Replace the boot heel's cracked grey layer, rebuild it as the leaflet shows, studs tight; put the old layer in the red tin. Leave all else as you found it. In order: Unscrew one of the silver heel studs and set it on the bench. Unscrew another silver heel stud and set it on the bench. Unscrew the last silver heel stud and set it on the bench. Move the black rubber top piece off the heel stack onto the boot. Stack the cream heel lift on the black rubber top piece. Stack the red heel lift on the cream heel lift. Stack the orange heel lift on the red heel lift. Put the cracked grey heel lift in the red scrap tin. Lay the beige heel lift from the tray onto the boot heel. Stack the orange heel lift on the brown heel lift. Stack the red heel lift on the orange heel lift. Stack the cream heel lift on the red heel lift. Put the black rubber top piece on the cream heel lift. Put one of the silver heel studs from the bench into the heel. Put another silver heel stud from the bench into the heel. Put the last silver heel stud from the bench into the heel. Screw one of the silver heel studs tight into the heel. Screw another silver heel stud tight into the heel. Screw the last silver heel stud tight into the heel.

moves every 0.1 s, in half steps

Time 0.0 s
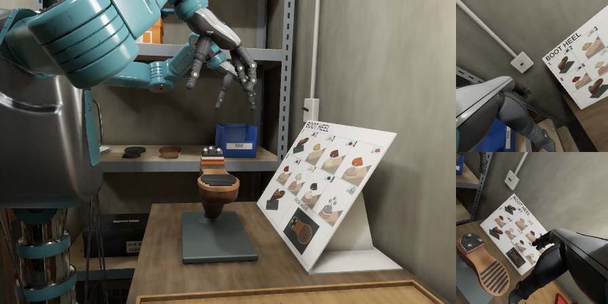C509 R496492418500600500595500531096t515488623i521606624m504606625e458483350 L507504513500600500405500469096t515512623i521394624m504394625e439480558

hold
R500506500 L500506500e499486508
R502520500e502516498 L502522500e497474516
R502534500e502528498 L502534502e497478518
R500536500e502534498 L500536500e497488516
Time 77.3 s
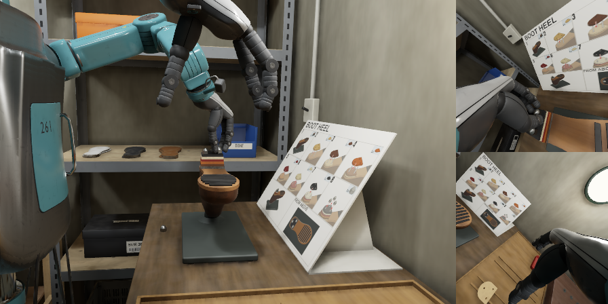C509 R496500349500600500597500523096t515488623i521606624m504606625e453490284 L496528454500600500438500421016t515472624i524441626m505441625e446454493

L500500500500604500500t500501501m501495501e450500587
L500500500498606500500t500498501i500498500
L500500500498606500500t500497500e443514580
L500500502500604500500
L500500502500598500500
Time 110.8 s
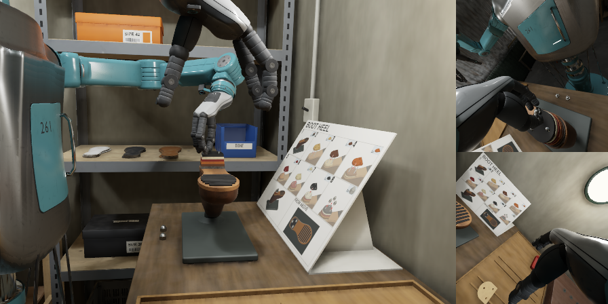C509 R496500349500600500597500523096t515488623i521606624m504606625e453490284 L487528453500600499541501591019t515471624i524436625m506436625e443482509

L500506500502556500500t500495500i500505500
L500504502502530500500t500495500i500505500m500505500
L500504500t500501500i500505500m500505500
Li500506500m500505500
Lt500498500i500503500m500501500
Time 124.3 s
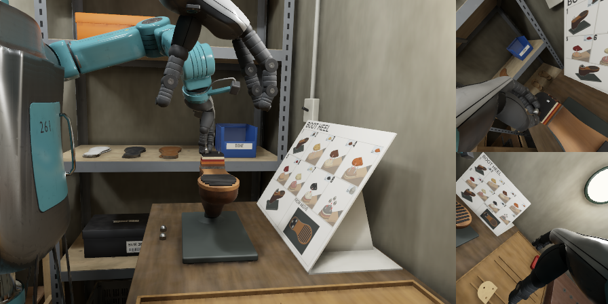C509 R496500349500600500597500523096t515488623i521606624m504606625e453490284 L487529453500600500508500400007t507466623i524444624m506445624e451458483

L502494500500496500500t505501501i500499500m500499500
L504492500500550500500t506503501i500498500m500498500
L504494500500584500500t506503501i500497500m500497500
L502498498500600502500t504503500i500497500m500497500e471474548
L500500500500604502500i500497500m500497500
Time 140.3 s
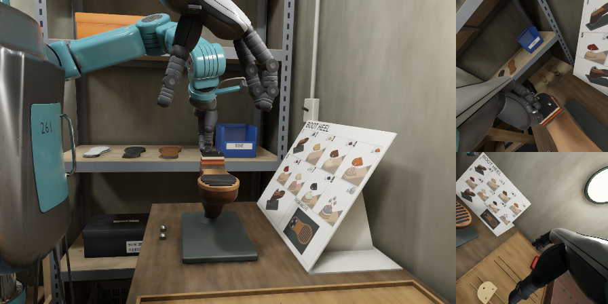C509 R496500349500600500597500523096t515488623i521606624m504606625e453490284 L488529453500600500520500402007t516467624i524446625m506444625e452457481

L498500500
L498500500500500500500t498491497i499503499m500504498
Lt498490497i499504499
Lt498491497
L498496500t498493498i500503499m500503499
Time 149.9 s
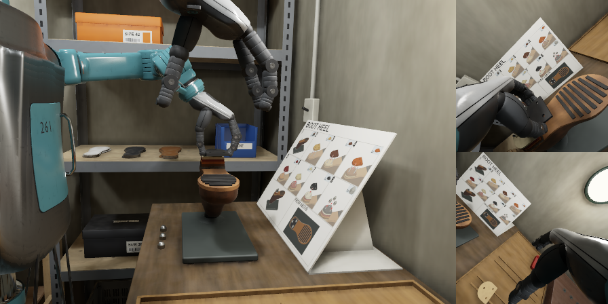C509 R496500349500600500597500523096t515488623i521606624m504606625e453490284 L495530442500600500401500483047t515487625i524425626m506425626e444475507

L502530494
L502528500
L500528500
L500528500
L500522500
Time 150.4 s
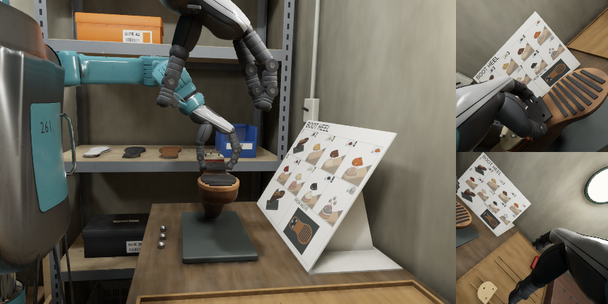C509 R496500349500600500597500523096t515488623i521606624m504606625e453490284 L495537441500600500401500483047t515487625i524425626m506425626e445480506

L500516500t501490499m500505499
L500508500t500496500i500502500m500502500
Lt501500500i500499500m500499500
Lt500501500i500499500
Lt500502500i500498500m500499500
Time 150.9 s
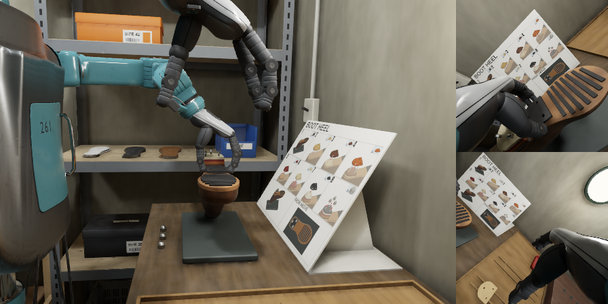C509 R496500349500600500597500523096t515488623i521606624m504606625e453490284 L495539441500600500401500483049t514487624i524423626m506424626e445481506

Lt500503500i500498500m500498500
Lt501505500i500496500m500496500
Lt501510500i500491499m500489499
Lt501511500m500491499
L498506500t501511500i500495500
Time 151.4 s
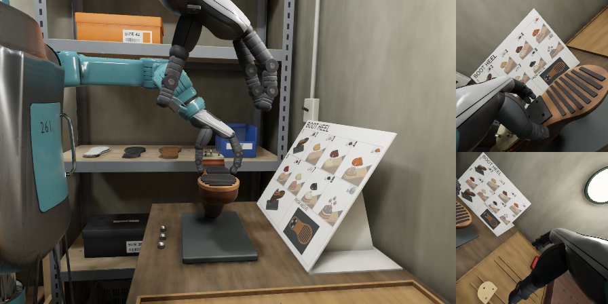C509 R496500349500600500597500523096t515488623i521606624m504606625e453490284 L495539441500600500401500483066t515495624i524415625m506414625e445481506

Lt500503500m500499500
Lt500496500
Lt500494500
hold
hold
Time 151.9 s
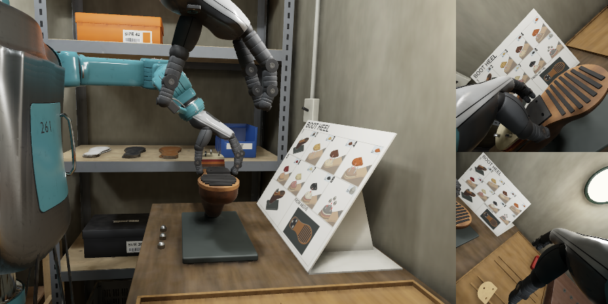C509 R496500349500600500597500523096t515488623i521606624m504606625e453490284 L495540441500600500401500483066t515494624i524413626m506413625e445481506

L498498504
L497494510
L495488520e487486519
L494482528
L490478539500502500500
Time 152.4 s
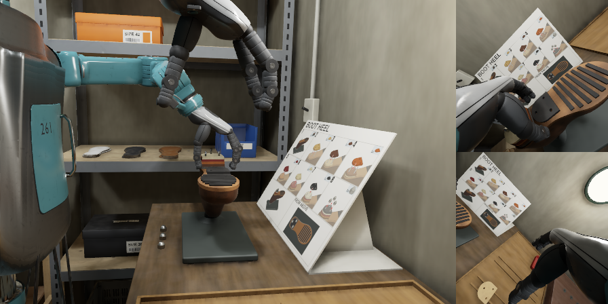C509 R496500349500600500597500523096t515488623i521606624m504606625e454490284 L494537446500600500401500483066t515494624i524413626m506413625e443479509

L489478545500504500500
L491484543
L492492537500502502500t500497500i500501500m500503500
L494496524t500495500i500504500m500505500
L497498516t500495500m500505500
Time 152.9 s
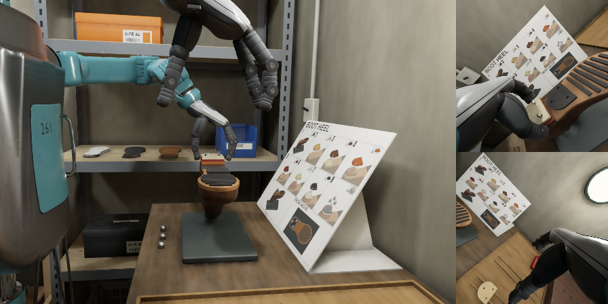C509 R496500349500600500597500523096t515488623i521606624m504606625e454490284 L492534455500600500401500485060t516491624i524415626m506416625e435478518

L499500508t500495500i500504500m500505500
Lt500495500i500504500m500505500
Li500505500m500505500
Lt499501500i500505500m500505500
Li500505500m500499500
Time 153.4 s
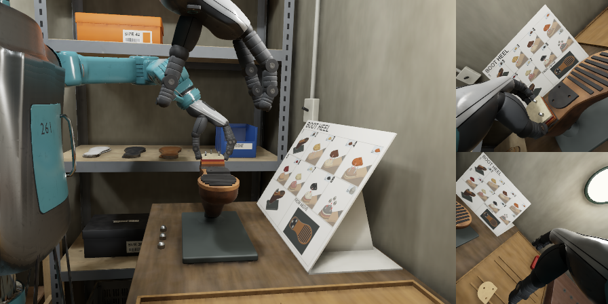C509 R496500349500600500597500523096t515488623i521606624m504606625e454490284 L491534456500600500401500485052t515489624i524421626m506422626e434478518

Lt500496500i500501500m500501500
Lt501490499i499501499m500502499
Lt501486499i499503499m500505499
L500498500t501489499
L500494500t501489499i500506500m500507499
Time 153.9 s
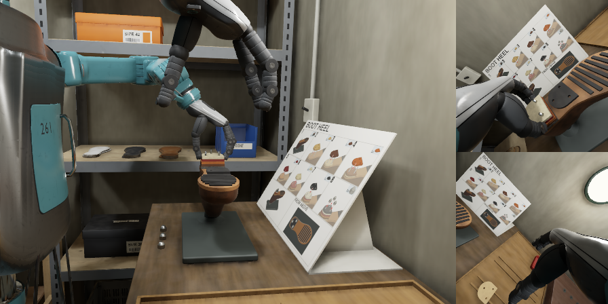C509 R496500349500600500597500523096t515488623i521606624m504606625e454490284 L491533456500600500401500485049t515486624i524421625m506421625e434478518

L500486500
L500478500
L500474498e498482500
L502474496e502478494
L503478484
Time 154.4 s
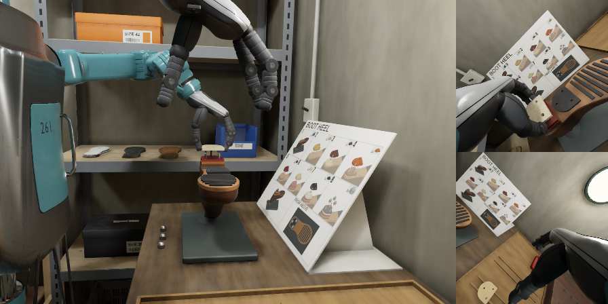C509 R496500349500600500597500523096t515488623i521606624m504606625e453490284 L492527455500600500401500485049t516486624i524422626m507422625e434474518

L506486468
L509498453
L512508445500498500500
L511518447
L507526455
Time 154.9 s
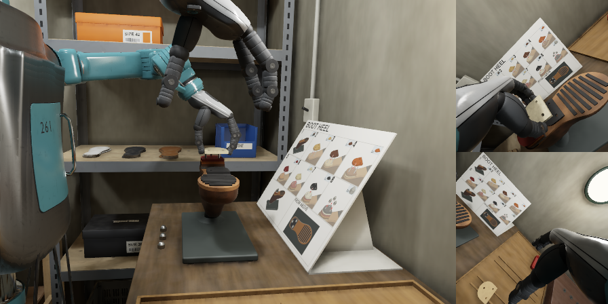C509 R496500349500600500597500523096t515488623i521606624m504606625e453490284 L494529443500600500401500484049t516486624i524422626m507422625e443474509

L506530472
L503530486
L502528496
L498528500e502508498
L498524500
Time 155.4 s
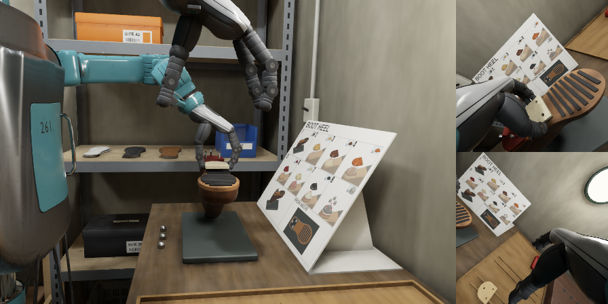C509 R496500349500600500597500523096t515488623i521606624m504606625e453490284 L494537440500600500401500484049t516486624i524422626m507422625e446478505

L500514500m500505499
L500510500t500495500i500502500m500502500
Lt499500500i500499500m500500501
Lt500501500m500498501
Lt500501500i500498500m500497501
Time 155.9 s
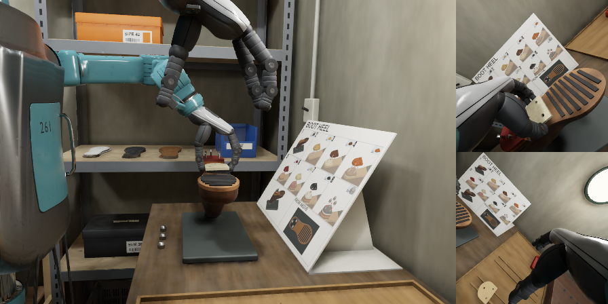C509 R496500349500600500597500523096t515488623i521606624m504606625e453490284 L495537440501600500401501484051t515489624i524421626m506423625e446479505

Lt500501500i500497500m500496501
Lt500503500i500496500m500495501
Lt500507500i500492500m500488501
Lt500505500i500494500m500487501
Li500496500m500490500
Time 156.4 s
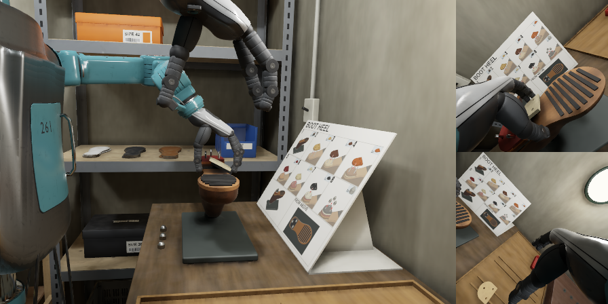C509 R496500349500600500597500523096t515488623i521606624m504606625e453490284 L495538440500600500401500484066t515494625i524413626m506412626e446479505

Li500498500m500498500
Lm500503500
Lt500499500i500500499
Lt500499500i500501500
hold
hold
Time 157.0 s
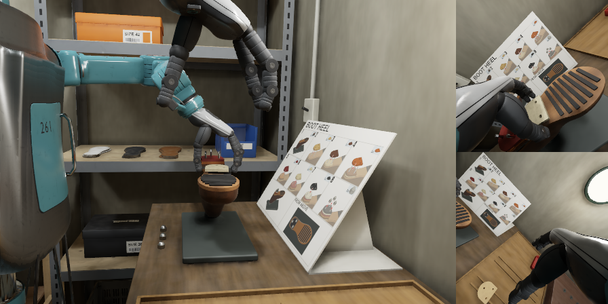C509 R496500349500600500597500523096t515488623i521606624m504606625e453490284 L495538440500600500401500484067t515494624i524412626m506412626e446479505

hold
L498498504
L499496512
L495494522
L494490532
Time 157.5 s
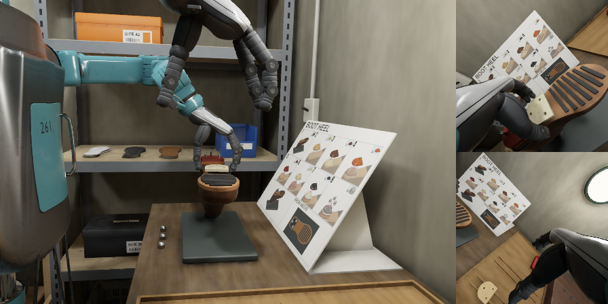C509 R496500349500600500597500523096t515488623i521606624m504606625e453490284 L494537442500600500401500484066t515494624i524413626m506412626e444479507

L491488541
L491488549500502500500
L491492547
L492496539t500497500i500501500m500503500
L494500526t500495500i500504500m500505500
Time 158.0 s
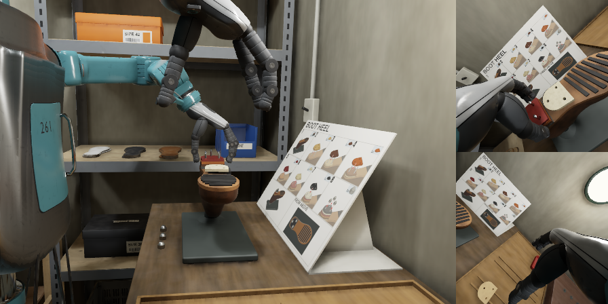C509 R496500349500600500597500523096t515488623i521606624m504606625e453490284 L492535454500600500401500485064t515493624i524413626m506413626e436478517

L497502516m500505500
Lt500496500i500504500m500505500
L500500502t500496500i500504500m500506500
Lt500496500i500505500m500506500
Lt500501500i500505500m500502500
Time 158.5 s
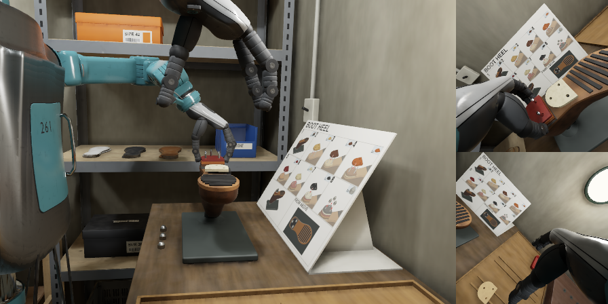C509 R496500349500600500597500523096t515488623i521606624m504606625e453490284 L491535456500600500401500485053t516489625i524420626m506421626e434478518

Li500505500m500500499
Lt500496500i500501500m500503499
Lt500491500i499501500m500505499
L500496500t501487499i499503499m500506499
L500490500e498488502
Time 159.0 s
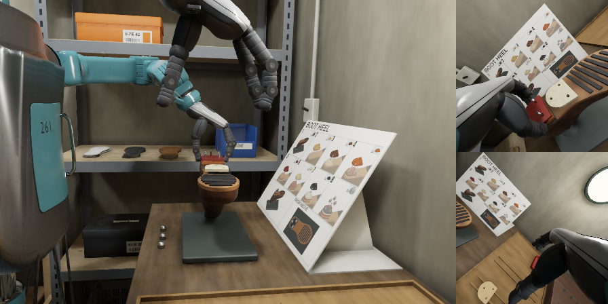C509 R496500349500600500597500523096t515488623i521606624m504606625e453490284 L491534456500600500401500485051t516487625i524421625m506422625e434478518

L500480500t500488499i500505499m500507499e498482500
L500472500t500489499
L500470500
L500472496
L503478482
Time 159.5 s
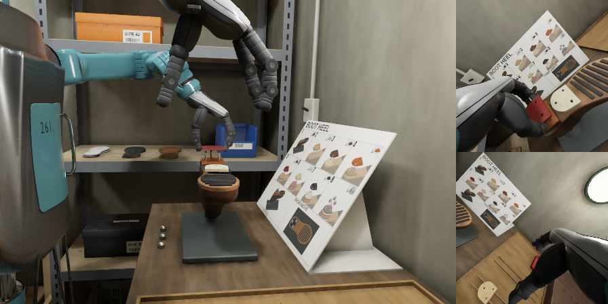C509 R496500349500600500597500523096t515488623i521606624m504606625e453490284 L491528456500600500401500485050t516487625i524421625m506422626e434474518

L508486465
L511498449
L512508441
L510524445e539502451
L507534455e531512460
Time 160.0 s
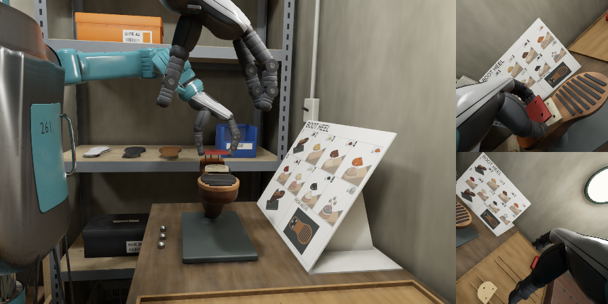C509 R496500349500600500597500523096t515488623i521606624m504606625e453490284 L494529443500600500401500485050t516487625i524421625m506422626e443473508

L504536474500498498500e520520475
L501534488e509516489
L502524498e504512496
L500516500t500492499i500504500m500505499
Lt500497500i500501500m500502500
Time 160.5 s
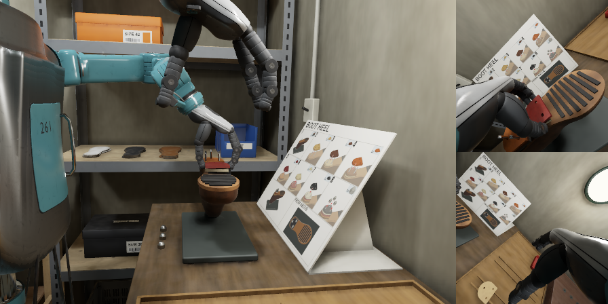C509 R496500349500600500597500523096t515488623i521606624m504606625e453490284 L495536440501600500401501484051t516487625i524421625m506422625e446477505

Lt500501500i500499500m500499500
Lt500501500m500498500
Lt500502500i500498500m500498500
Lt500502500i500497500m500498500
Lt500505500i500494500m500493500
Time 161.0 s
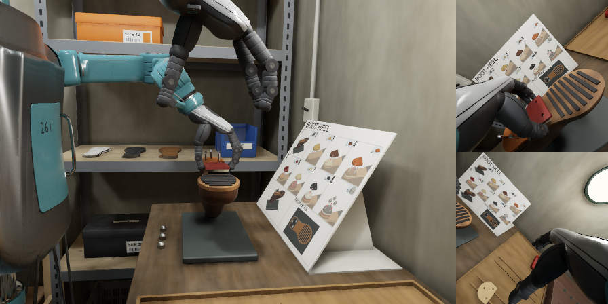C509 R496500349500600500597500523096t515488623i521606624m504606625e453490284 L495536440501600500401501484056t515490625i524418625m506419625e446477505

Lt500505500i500493500m500490500
Lm500490500
Lm500497500
Lm500501500
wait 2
L500500504
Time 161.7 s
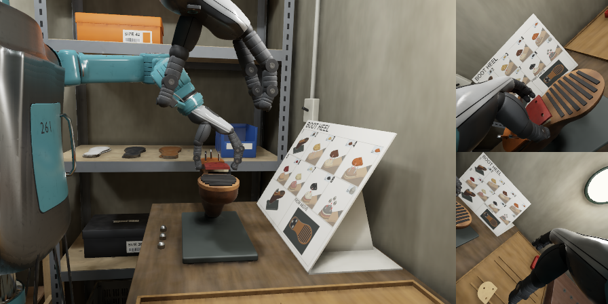C509 R496500349500600500597500523096t515488623i521606624m504606625e453490284 L495537440500600500401500484068t515494625i524412625m506411625e446477505

L499500512
L495500522
L492498533500502500500
L491498545
L491500551
